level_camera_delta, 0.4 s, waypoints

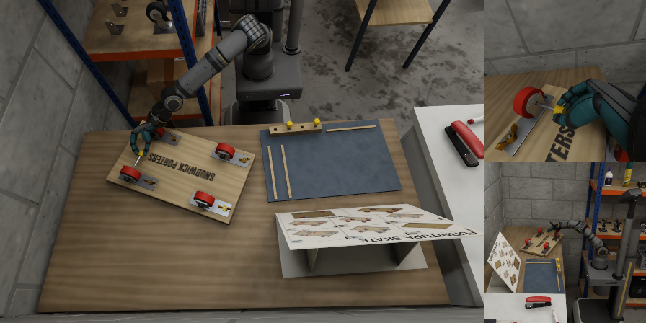R -390 820 447, -12 64 -76, -95 13 27, 14, tips 13 25 104, 20 51 105, 5 52 105. Base. Camera 890, -5 90 44, 100 5 0

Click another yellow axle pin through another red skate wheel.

R497501492500500500486t501506498i500498499m500496498 B500500500
